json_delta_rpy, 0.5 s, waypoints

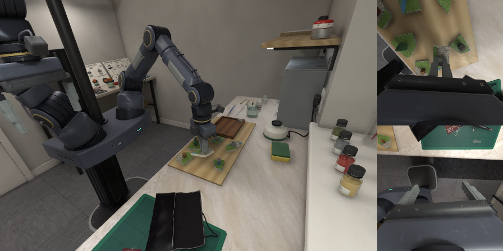R 313 -326 1117, 0 0 -100, 0 -100 0, 110. L 553 2 853, 0 0 -100, 79 -62 0, 9. Base. Camera 762 -512 1253, -41 79 -47, 90 42 -9

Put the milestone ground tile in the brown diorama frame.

{"right": {"position": {"x": 0.2, "y": 0.1, "z": 0.0}, "rotation": {"roll": -0.1, "pitch": 0.0, "yaw": 0.0}}, "left": {"position": {"x": 16.7, "y": 75.9, "z": 6.8}, "rotation": {"roll": 0.0, "pitch": 0.0, "yaw": -46.2}, "grip": 0.00}, "base": {"forward": -0.1, "left": 0.0, "turn_left": 0.0}}
